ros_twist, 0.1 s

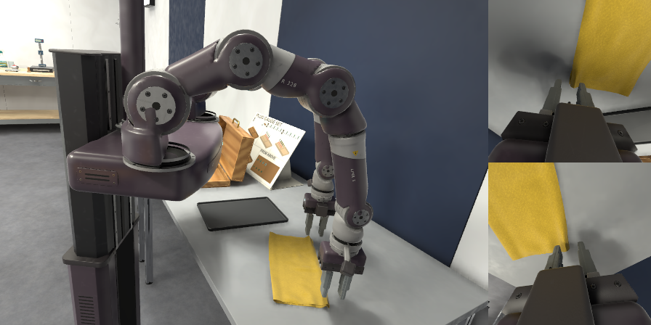R 464 -118 41, -1 0 -100, 100 0 -1, 32. L 465 150 41, 0 0 -100, -100 1 0, 32. Base. Camera 225 -722 562, -1 94 -34, 99 4 9

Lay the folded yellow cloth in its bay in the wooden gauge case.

right_twist: {linear: {x: -0.088, y: -0.101, z: 0.161}, angular: {x: -0.03, y: 0.06, z: -0.44}}
right_gripper: {position: 0.032}
left_twist: {linear: {x: -0.039, y: -0.074, z: 0.085}, angular: {x: 0.00, y: -0.02, z: 0.87}}
left_gripper: {position: 0.036}
cmd_vel: {linear: {x: 0.000, y: 0.000}, angular: {z: 0.00}}
